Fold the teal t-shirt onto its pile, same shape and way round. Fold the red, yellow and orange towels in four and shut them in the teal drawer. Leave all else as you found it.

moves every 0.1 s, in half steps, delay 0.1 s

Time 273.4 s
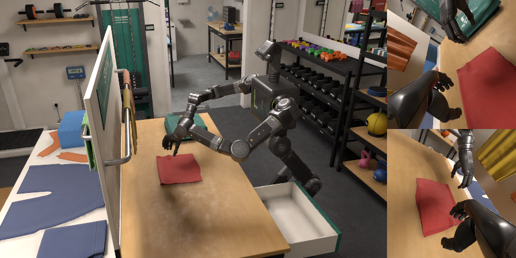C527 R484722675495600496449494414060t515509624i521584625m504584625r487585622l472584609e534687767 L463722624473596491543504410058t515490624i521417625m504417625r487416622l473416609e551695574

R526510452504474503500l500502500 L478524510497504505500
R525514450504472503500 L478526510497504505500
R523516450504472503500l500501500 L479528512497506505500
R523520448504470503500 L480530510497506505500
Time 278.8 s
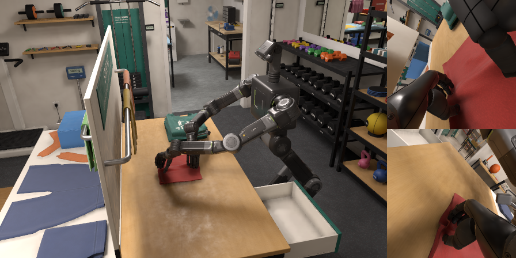C527 R494754638491600498517500401035t514517625i521569626m504564626r487565622l472563609e525702732 L448754630467594491537504407036t514480624i521423625m504435625r487438622l473434609e544697597

Rt501507500i500492500m500494500r500495500l500495500 Lt501494500i500505500m500505500r500506500l500505500
Rt501508499i500492499m500494499r500495500l500495500 Lt501494500i500505500m500505500r500506500l500505500
Rt501508499i500492499m500494499r500495500l500495500 Lt501494500i500506500m500505500r500506499l500505500
Rt501508499i500492499m500494499r500495500l500495500 Lt500493500m500505500r500506499l500505500
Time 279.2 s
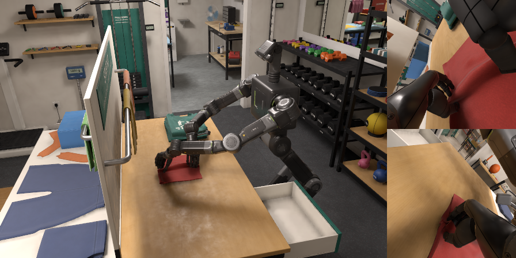C527 R494754638491600498517500401022t514523625i521561626m504558625r487558622l472557609e525702732 L448754630467594490537503407027t515475625i520427626m504441626r487445622l472441609e544697597

Rm500495500r500495500l500495500 Lt500493500i501506500m500506500r500506500l500505500
Rt500504500i500494500m500495500r500495500l500495500 Lt500492500i501507500m500506500r500505500l500505500
Rt500502500i500494500m500495500r500495500l500496500 Lt500492499m500506499l500505500
Ri500493499m500494500r500494500 Lt500491499i500508499m500507499l500505500
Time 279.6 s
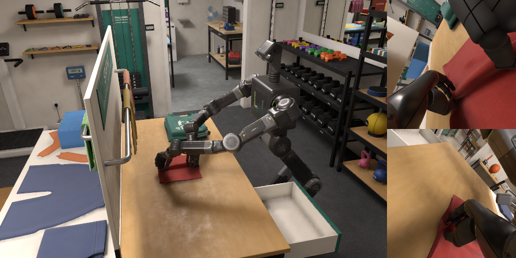C527 R494754638491600498517500401015t515525625i521555626m504554626r487552622l472551609e525702732 L448754630467594490537503407017t515470625i521431626m504446626r487452622l472447609e544697597

Ri500492498m500494499 Lt500496499i500508499m500507499
Rt501513498m501497499 Lt500494499i500504499m500502499r500495500l501499500
Rt502527493i499488495m501495497 Lt502480494i500510497m501506496r500496500l501497500
Rt504539486i498482492m501492495 Lt504467487i499516494m501509494r500497500
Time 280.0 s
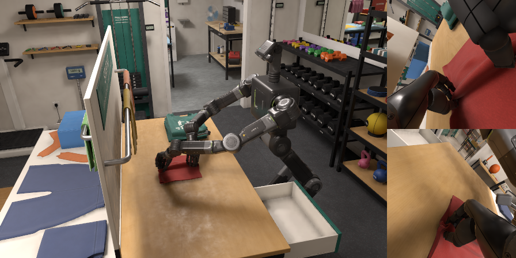C527 R494754638491600498517500401010t515525625i521550625m504550626r487547622l472549609e525702731 L448754631467594490537503407013t514469626i521435626m504448627r487451621l472450609e544697597

Rt505541483i498480490m501490494 Lt505460481i499521492m501512493
Rm501489495 Lt505464482i499516494
Ri498480490
Rt505539483m500488495
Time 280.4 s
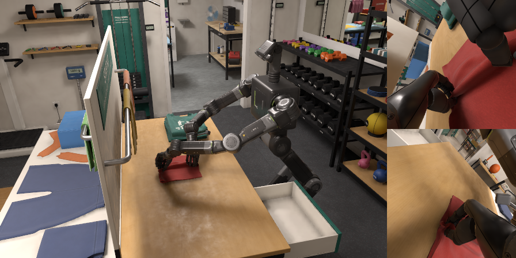C527 R494754638491600498517500401006t515529625i521549625m504551625r487547622l472549609e525702732 L448754630467594490537503407004t514463624i520441624m504447626r487449621l473447609e544697597

hold
Rm502488494 Lm501514493r500501500
Rt505540482m503488494
hold
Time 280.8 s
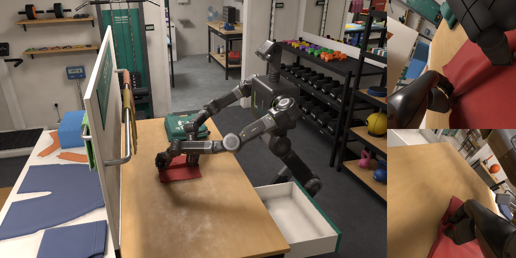C527 R494754638491600498517500401005t514530625i521549625m502549625r487547622l472549609e525702732 L448754630467594490537503407004t515463624i520441624m507447626r487450621l473447609e544697597

L504504499
hold
hold
hold
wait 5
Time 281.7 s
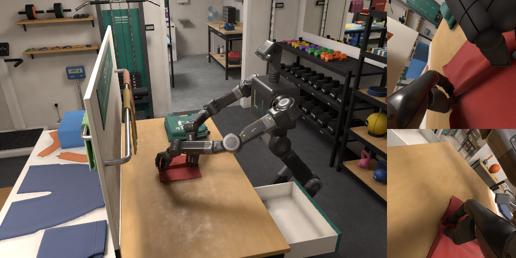C527 R494754638490600498517500401005t516530625i521549625m508550626r487547622l472549609e525702732 L448754630467594490537503407004t516463624i521442624m508447627r487450621l473447609e545697597

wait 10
R505502503 L504496499
R505494503 L504490499
R505484503 L502480498
R504476501 L502472498
R504468501e489484504 L502466498
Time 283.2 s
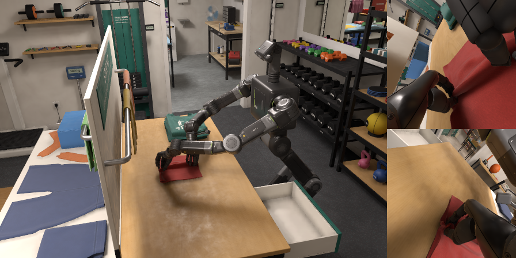C527 R494752638491600499517500401005t516530625i521549625m508550626r487547622l472549609e524701732 L448753630467594490537503407004t516463624i521442624m508447627r487450621l473447609e545697595

R504466499e489482504 L502466500
R504468501 L502466500
R502470500 L502470500
R502474500 L500474498
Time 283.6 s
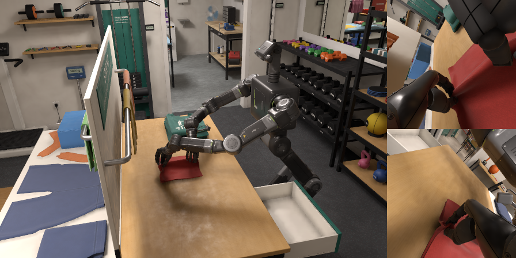C527 R494746638491600499517500401005t516530625i521549625m508550626r487547622l472549609e523698733 L448746630467594490537503407004t517463624i521442624m508447627r487450621l473447609e545696593

R502480498 L500478498
hold
R504494501 L502494500
hold
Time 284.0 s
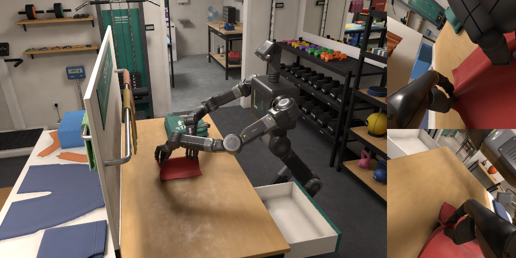C527 R494742638491600499517500401005t516530625i521549625m508550626r487547622l472549609e522697733 L448742630467594490537503407004t517463624i521442624m508447627r487450621l473447609e545695592

R502498500
hold
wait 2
R504490501 L502490500
R504482501 L502482500
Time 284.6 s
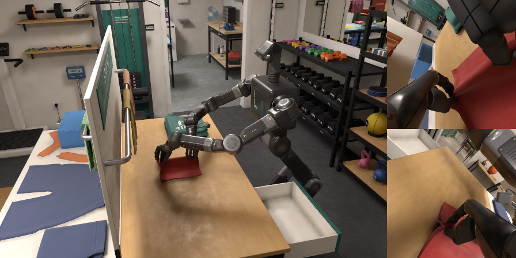C527 R494742639491600499517500401005t516530625i521549625m508550626r487547622l472549609e522697733 L448742630467594490537503407004t517463624i521442624m508447627r487450621l473447609e545695592

R502476500 L502476500
R502476502 L502474500
R501472504 L502472500
R503470507 L502470502
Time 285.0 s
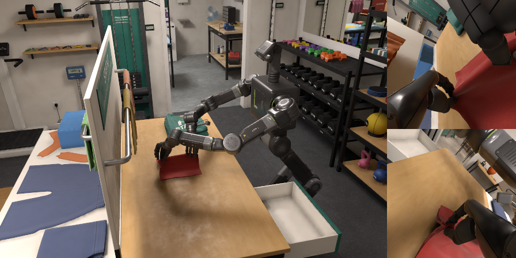C527 R494738639491600499517500401005t516530625i521549625m508550626r487547622l472549609e521695734 L448737630467594490536503407004t517463624i521442624m508447627r487450621l473447609e544694591

R503470507 L502470502
R502470509 L501468504
R502470511 L501468506
R501468515 L502468509
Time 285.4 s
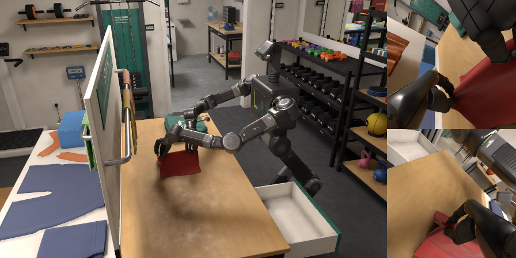C527 R494732641491600499517500401005t516530625i521549625m508550626r487548622l472549609e520693735 L448731631467594490537503407004t517463624i521442624m508447627r487450621l473447609e544692590

R503468517 L502468509
R503468517 L502468511
R502470519 L502470511
R500472520 L502472511
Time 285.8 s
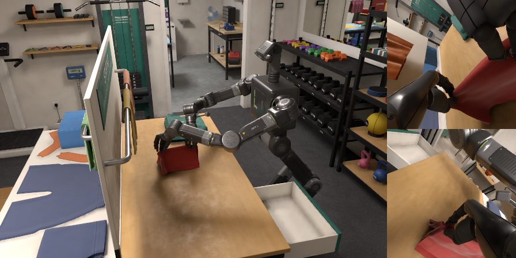C527 R493725644491600498517500401005t516530625i521549625m508550626r487548622l472549609e520690738 L448725634467594490536503407004t517463624i521442624m508447627r487450621l473447609e543690590

R501474523500498498500 L501474513
R501476523 L503474515500498500500e493484503
R501478525500494500500 L502476519500494500500
R500478529500490500500 L502478519500490500500
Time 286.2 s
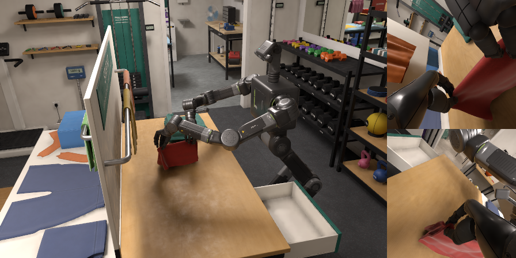C527 R493720649492600498518500402005t516530625i521549625m508550626r487548622l472549609e520688742 L448720637467594490537503407004t517463624i521442624m508447627r487450621l473447609e541688591

R501480533500490500500 L501480523500488500500
R500480537500490500500 L502478527500488502500
R500482541500490500500 L502480529500488502500
R499482543500490500500 L502482529502488500500
